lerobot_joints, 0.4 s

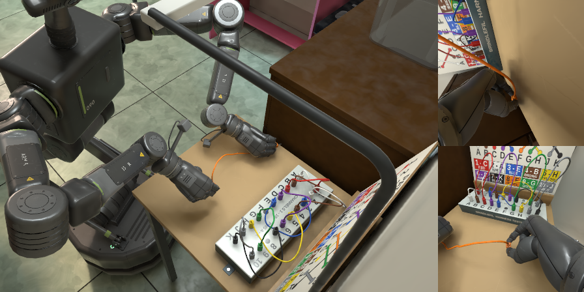R joints 115 39 -119 128 36 -66 145, 497 -77 71, 22 47 -85, 91 -42 0, 1, tips 8 35 123, 16 56 125, 6 45 63, -10 43 56, -22 42 51. L joints 104 27 -124 108 18 -76 47, 593 165 12, 52 67 -54, -76 65 7, 0, tips 15 -36 124, 16 -59 125, 7 -43 74, -10 -40 66, -22 -39 59. Torso joints 176. Base. Camera 714 -543 900, -24 57 -79, 92 39 0
{"right_j1.pos": 115.2, "right_j2.pos": 38.6, "right_j3.pos": -118.9, "right_j4.pos": 128.5, "right_j5.pos": 36.1, "right_j6.pos": -66.2, "right_j7.pos": 144.6, "right_grip.pos": 1, "right_thumb_x.pos": 8.4, "right_thumb_y.pos": 35.1, "right_thumb_z.pos": 123.4, "right_index_x.pos": 16.0, "right_index_y.pos": 56.1, "right_index_z.pos": 125.3, "right_middle_x.pos": 6.5, "right_middle_y.pos": 45.1, "right_middle_z.pos": 62.5, "right_ring_x.pos": -9.9, "right_ring_y.pos": 43.3, "right_ring_z.pos": 55.5, "right_little_x.pos": -21.7, "right_little_y.pos": 41.5, "right_little_z.pos": 51.1, "left_j1.pos": 104.3, "left_j2.pos": 27.4, "left_j3.pos": -124.1, "left_j4.pos": 107.9, "left_j5.pos": 17.8, "left_j6.pos": -76.3, "left_j7.pos": 46.5, "left_grip.pos": 0, "left_thumb_x.pos": 15.3, "left_thumb_y.pos": -35.7, "left_thumb_z.pos": 123.9, "left_index_x.pos": 15.8, "left_index_y.pos": -58.8, "left_index_z.pos": 125.5, "left_middle_x.pos": 6.5, "left_middle_y.pos": -43.4, "left_middle_z.pos": 73.5, "left_ring_x.pos": -9.9, "left_ring_y.pos": -40.0, "left_ring_z.pos": 65.6, "left_little_x.pos": -21.6, "left_little_y.pos": -39.4, "left_little_z.pos": 59.0, "t1.pos": 176.2, "forward.pos": 0.0, "left.pos": 0.0, "turn_left.pos": 0.0}

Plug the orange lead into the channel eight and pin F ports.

{"right_j1.pos": 115.6, "right_j2.pos": 38.7, "right_j3.pos": -118.6, "right_j4.pos": 128.1, "right_j5.pos": 37.2, "right_j6.pos": -66.4, "right_j7.pos": 144.4, "right_grip.pos": 0, "right_thumb_x.pos": 11.5, "right_thumb_y.pos": 44.5, "right_thumb_z.pos": 120.9, "right_index_x.pos": 17.7, "right_index_y.pos": 47.2, "right_index_z.pos": 122.1, "right_middle_x.pos": 6.4, "right_middle_y.pos": 44.8, "right_middle_z.pos": 63.1, "right_ring_x.pos": -10.3, "right_ring_y.pos": 42.9, "right_ring_z.pos": 55.6, "right_little_x.pos": -21.1, "right_little_y.pos": 40.8, "right_little_z.pos": 51.4, "left_j1.pos": 107.4, "left_j2.pos": 31.2, "left_j3.pos": -119.3, "left_j4.pos": 109.4, "left_j5.pos": 27.2, "left_j6.pos": -70.5, "left_j7.pos": 44.4, "left_grip.pos": 0, "left_thumb_x.pos": 16.4, "left_thumb_y.pos": -48.5, "left_thumb_z.pos": 119.8, "left_index_x.pos": 18.2, "left_index_y.pos": -45.1, "left_index_z.pos": 120.8, "left_middle_x.pos": 6.5, "left_middle_y.pos": -43.5, "left_middle_z.pos": 69.4, "left_ring_x.pos": -9.8, "left_ring_y.pos": -40.0, "left_ring_z.pos": 60.5, "left_little_x.pos": -20.5, "left_little_y.pos": -39.9, "left_little_z.pos": 55.8, "t1.pos": 176.2, "forward.pos": 0.0, "left.pos": 0.0, "turn_left.pos": 0.0}
